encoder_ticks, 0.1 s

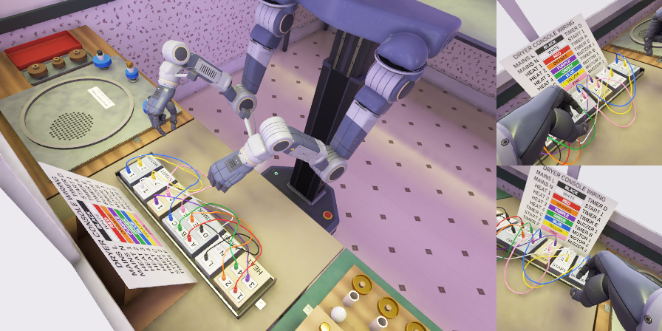R joints 1 30 21 104 16 -102 -12, 513 -238 163, -1 26 -97, 100 4 0, 10, tips 15 29 125, 15 65 125, 6 44 74, -10 40 66, -22 39 60. L joints -9 32 -8 99 15 -92 13, 517 22 164, -7 -25 -97, -96 27 0, 11, tips 15 -28 124, 15 -65 125, 6 -43 74, -10 -40 66, -22 -39 60. Torso joints 574. Base. Camera 883 437 920, -47 -41 -78, -71 70 7
2062,2395,2283,3228,2232,890,1916,10,15,29,125,15,65,125,6,44,74,-10,40,66,-22,39,60,1949,2413,1956,3176,2222,1002,2191,11,15,-28,124,15,-65,125,6,-43,74,-10,-40,66,-22,-39,60,574,0,0,2048

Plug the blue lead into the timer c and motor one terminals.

done
